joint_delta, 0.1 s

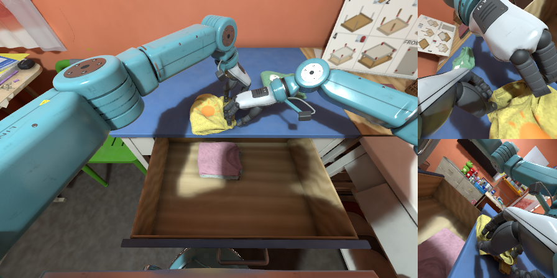R joints 88 45 -76 96 120 -51 -55, 539 -82 818, 1 33 -95, 2 95 33, 16, tips 15 30 125, 21 62 125, 4 62 125. L joints 104 -9 -82 40 88 -68 -31, 647 -79 819, 5 23 -97, -25 94 21, 16, tips 15 -31 124, 21 -62 125, 5 -62 125. Torso joints 141. Base. Head 0 55. Camera 219 0 1180, 57 0 -82, 0 -100 0

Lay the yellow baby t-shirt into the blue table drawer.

R516499489501482488521504t500499500i500502500m500502500 L495505504509503513496506t500502500i500497500m500498500 B500500500 E500500
